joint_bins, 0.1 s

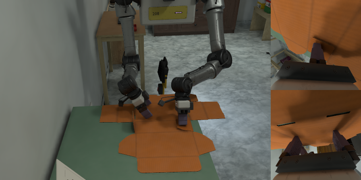R joints 8 -4 4 96 28 -103 95, 448 -138 22, 1 54 -84, -100 2 0, 94. L joints 33 7 -54 79 9 -75 141, 565 17 24, 47 -1 -88, -88 1 -47, 0. Torso joints 410. Base. Camera 1487 -194 783, -85 0 -53, 2 100 -4

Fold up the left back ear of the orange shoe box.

128 128 128 128 128 128 128 255 123 137 127 150 129 121 133 0 128 128 128 128
